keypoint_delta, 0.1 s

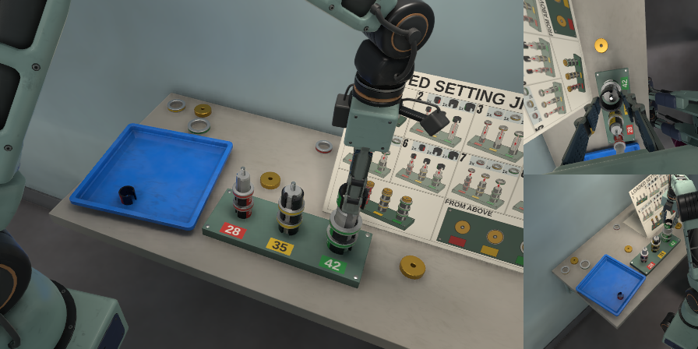R 161 487 470, 1 100 0, -26 0 -96, 47. Base. Camera 653, 2 70 72, 100 -2 0

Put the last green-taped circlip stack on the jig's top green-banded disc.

R500504500496500492501500509
